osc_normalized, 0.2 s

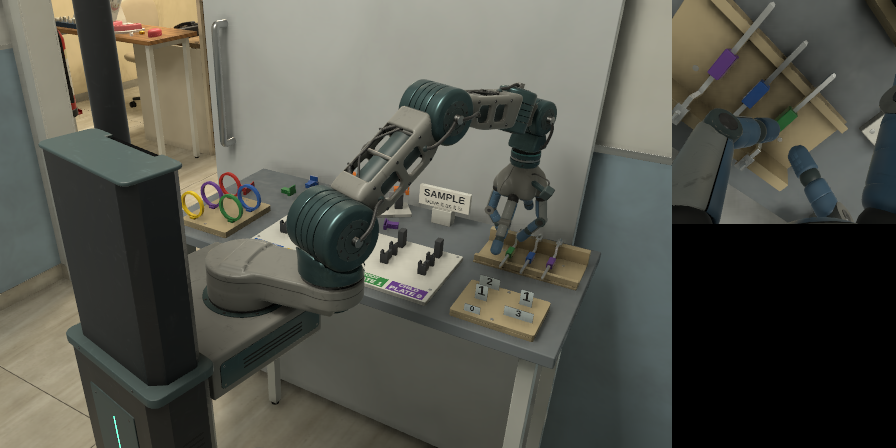R 604 -250 69, -1 1 -100, -17 98 1, 19, tips 0 -19 157, 124 0 138, 0 19 157, -124 0 138. Base. Camera -541 -725 682, 68 58 -45, 65 -76 1

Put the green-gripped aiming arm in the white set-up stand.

[0.005, -0.008, -0.001, 0.000, 0.000, 0.000, 0.76, 0.000, 0.000, 0.000, 0.000, 0.000, 0.000, 0.000, 0.000, 0.000, 0.000, 0.000, 0.000, 0.000, 0.000, 0.000]
